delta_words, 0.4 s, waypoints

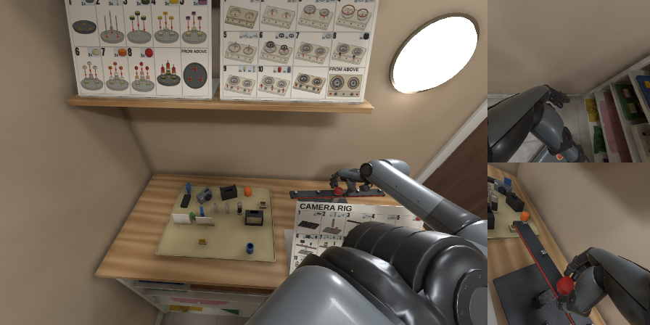R 401 598 497, 1 100 0, -43 1 90, 38, tips 17 19 123, 26 74 125, 6 74 124, -13 40 67. L -358 929 -128, 41 60 69, 81 -59 3, 96, tips 17 13 122, 29 -106 123, 6 -107 125, -18 -107 121. Base. Head -40 42. Camera 1655, 0 67 74, 100 0 0

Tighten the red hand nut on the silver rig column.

R left 2 up 1 near 1 ccw 46 tipleft 1 open 1t500500500i500500500m500500500r500500500 L right 0 B500500500
